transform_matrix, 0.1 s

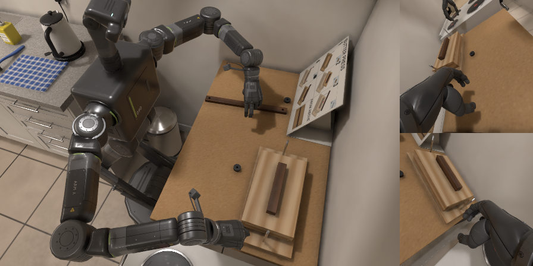R 513 -337 150, 0 0 -100, 88 48 0, 40, tips 15 19 124, 23 74 126, 6 74 125, -10 40 66, -22 39 60. L 432 222 105, 0 -1 -100, -35 94 -1, 50, tips 15 -15 124, 24 -79 126, 7 -79 125, -10 -40 66, -21 -39 60. Base. Camera 561 -573 1045, -25 53 -81, 94 34 -6
right matrix: -0.481 0.877 -0.004 0.513 0.877 0.481 0.002 -0.337 0.003 -0.003 -1.000 0.150; gripper: 0.040; thumb: 0.015 0.019 0.124; index: 0.023 0.074 0.126; middle: 0.006 0.074 0.125; ring: -0.010 0.040 0.066; little: -0.022 0.039 0.060
left matrix: -0.936 -0.352 0.000 0.432 -0.352 0.936 -0.010 0.222 0.003 -0.010 -1.000 0.105; gripper: 0.050; thumb: 0.015 -0.015 0.124; index: 0.024 -0.079 0.126; middle: 0.007 -0.079 0.125; ring: -0.010 -0.040 0.066; little: -0.021 -0.039 0.060
base: 0.000 0.000 0.000

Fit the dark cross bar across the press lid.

right matrix: -0.481 0.877 -0.003 0.513 0.877 0.481 0.001 -0.337 0.002 -0.002 -1.000 0.151; thumb: 0.015 0.020 0.125; ring: -0.010 0.041 0.066; little: -0.021 0.039 0.059
left matrix: -0.974 -0.227 0.003 0.418 -0.227 0.974 -0.003 0.271 -0.002 -0.003 -1.000 0.085; thumb: 0.015 -0.014 0.124; middle: 0.007 -0.078 0.125; ring: -0.010 -0.040 0.065
